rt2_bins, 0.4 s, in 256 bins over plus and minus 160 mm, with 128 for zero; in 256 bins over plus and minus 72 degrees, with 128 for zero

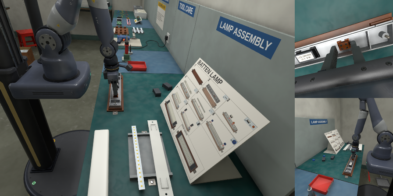R 316 -26 45, 10 0 -99, 0 -100 0, 33. Base. Camera 348 -779 527, 15 81 -57, 99 -12 9

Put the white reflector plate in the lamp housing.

0 158 83 160 131 131 91 120 128 128 128
